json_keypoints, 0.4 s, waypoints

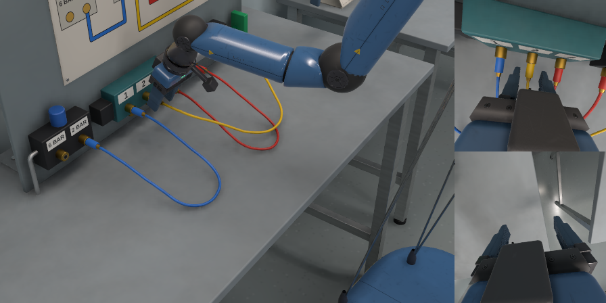R 580 -241 134, 9 0 -100, 0 -100 0, 94. L 612 385 92, 45 3 -89, 8 -100 0, 42. Base. Camera -362 1274 955, 52 -60 -61, -76 -65 -1
{"right": {"points": [569.5, -241.1, 253.8, 579.8, -184.0, 134.3, 580.0, -298.0, 134.2]}, "left": {"points": [558.6, 380.9, 199.6, 614.5, 354.4, 92.3, 609.8, 415.7, 92.3]}, "base": [0.0, 0.0, 0.000]}

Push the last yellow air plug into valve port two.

{"right": {"points": [570.1, -240.7, 253.5, 580.4, -183.7, 134.0, 580.5, -297.7, 133.9]}, "left": {"points": [543.2, 380.7, 224.0, 599.1, 354.1, 116.7, 594.5, 415.5, 116.7]}, "base": [0.1, 0.0, 0.000]}
